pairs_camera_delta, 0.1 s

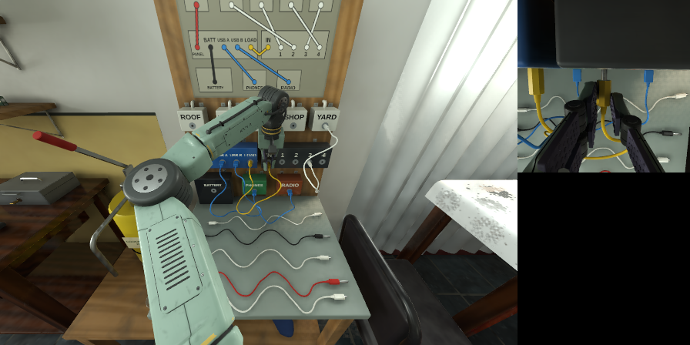R 40 -34 666, 0 69 73, 100 -1 1, 15. Base. Head 0 33. Camera 578, 0 -84 -54

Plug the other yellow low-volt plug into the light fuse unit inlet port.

position x=+0 y=-2 z=+7 rotation rx=+1.1 ry=+0.0 rz=+0.0 grip=-15 | head pan=+0.1 tilt=+0.0
